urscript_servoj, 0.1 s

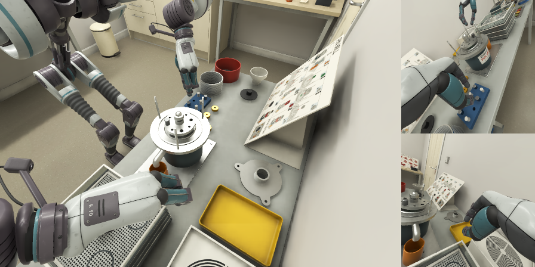R joints -38 115 69 83 153 -41 -52, 856 -357 180, 15 46 -87, 69 58 43, 15, tips 21 40 153, 30 76 154, 6 75 154. L joints 133 51 -97 129 62 -54 48, 647 37 101, 7 -5 -100, -76 64 -9, 12, tips 21 -35 153, 23 -81 155, 9 -54 93. Torso joints 282. Base. Camera 978 -442 540, -31 55 -77, 86 50 1
servoj([-0.6632, 2.0092, 1.1991, 1.4466, 2.6746, -0.7099, -0.8994]) # right
rq_move(223) # right
set_thumb([0.021, 0.040, 0.153]) # right
set_index([0.030, 0.076, 0.154]) # right
set_middle([0.006, 0.075, 0.154]) # right
servoj([2.3139, 0.8904, -1.6921, 2.2454, 1.0825, -0.9503, 0.8405]) # left
rq_move(228) # left
set_thumb([0.021, -0.035, 0.153]) # left
set_index([0.023, -0.081, 0.155]) # left
set_middle([0.009, -0.054, 0.093]) # left
set_torso([0.282])
set_base([0.000, 0.000, 0.0000])

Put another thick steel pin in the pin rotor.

set_thumb([0.022, 0.040, 0.153]) # right
set_middle([0.006, 0.076, 0.154]) # right
servoj([2.2668, 0.8896, -1.7074, 2.2528, 1.0012, -0.9401, 0.8841]) # left
rq_move(227) # left
set_thumb([0.022, -0.035, 0.153]) # left
set_middle([0.009, -0.054, 0.092]) # left
